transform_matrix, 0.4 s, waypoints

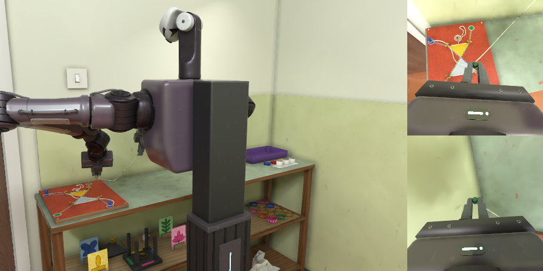R 637 -83 140, 51 -3 -86, -85 13 -51, 12. L 429 198 136, 67 -14 -73, -24 -97 -3, 12. Base. Camera -801 553 525, 80 -57 -19, -58 -82 2
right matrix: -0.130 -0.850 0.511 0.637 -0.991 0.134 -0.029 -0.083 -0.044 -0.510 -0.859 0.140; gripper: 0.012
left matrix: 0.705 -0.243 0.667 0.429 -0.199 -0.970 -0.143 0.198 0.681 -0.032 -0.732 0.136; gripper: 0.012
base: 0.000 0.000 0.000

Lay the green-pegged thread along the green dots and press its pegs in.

right matrix: 0.440 -0.729 0.525 0.639 -0.873 -0.485 0.058 -0.038 0.213 -0.483 -0.849 0.134; gripper: 0.000
left matrix: 0.751 -0.190 0.633 0.410 -0.150 -0.982 -0.117 0.235 0.643 -0.007 -0.766 0.132; gripper: 0.000
